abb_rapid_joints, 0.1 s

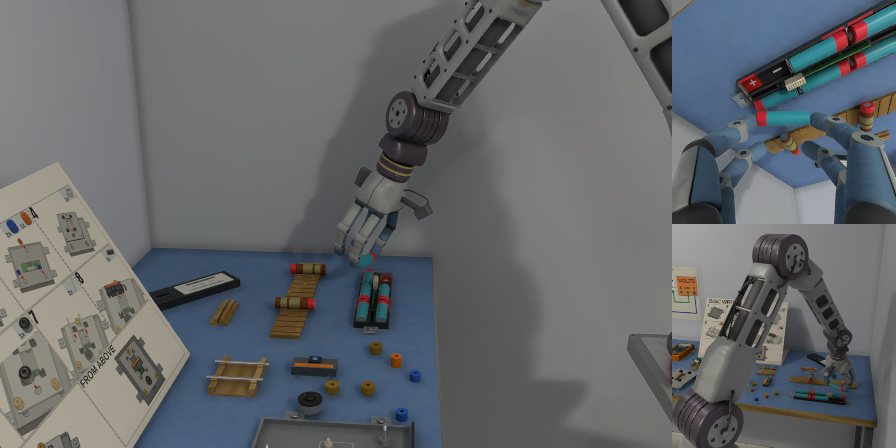R joints 34 28 114 27 20 -123, 815 -298 64, 37 -7 -92, 41 91 10, 57, tips 18 -36 147, 18 36 147, -18 28 146, -18 -28 146. Torso joints 332. Base. Camera 745 833 492, 9 -94 -32, -100 -9 0
MoveAbsJ [34.1,28.2,113.5,27.0,19.5,-122.5], vmax, fine, tool0;
g_MoveTo 56.6;
Set_thumb [18.1,-36.2,146.6];
Set_index [18.4,36.3,146.6];
Set_middle [-18.4,28.3,146.0];
Set_ring [-18.4,-28.4,146.1];
Set_torso [331.5];
Set_base [0.0,0.0,0.0];

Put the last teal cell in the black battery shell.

MoveAbsJ [36.7,28.3,113.5,34.4,24.2,-140.3], vmax, fine, tool0;
g_MoveTo 41.6;
Set_thumb [18.1,-32.5,146.4];
Set_index [18.4,31.6,146.4];
Set_middle [-18.4,31.4,146.2];
Set_ring [-18.4,-31.6,146.3];
Set_base [0.1,0.0,0.0];
